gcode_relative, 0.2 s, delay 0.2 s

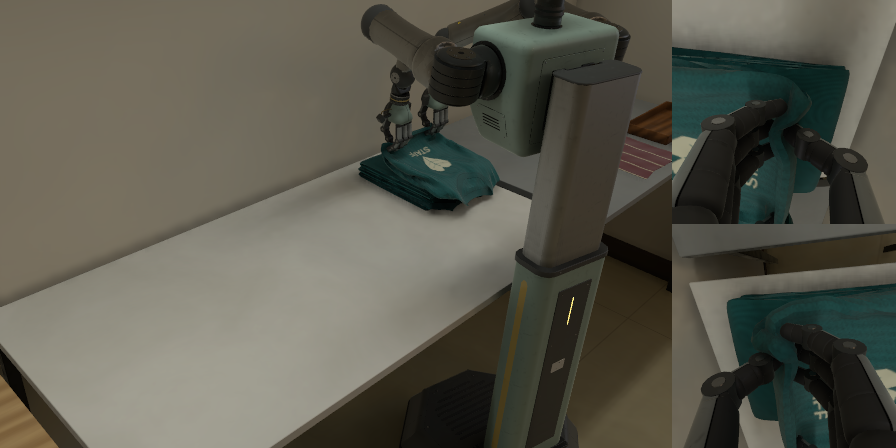R 639 -180 142, 11 1 -99, -97 -20 -11, 3, tips 0 -7 142, 23 6 144, 0 14 147, -23 7 145. L 599 -2 139, 9 1 -100, 98 20 9, 3, tips 0 7 142, 23 -7 145, 0 -14 147, -23 -8 145. Base. Camera -1066 1262 1064, 73 -46 -51, -52 -85 2

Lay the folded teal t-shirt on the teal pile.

T1 G91 G1 X9.5 Y1.5 Z-8.3 A-0.2 B1.0 C-0.1 S0.0
T2 G91 G1 X9.5 Y1.7 Z-8.3 A-0.2 B0.8 C0.0 S0.0
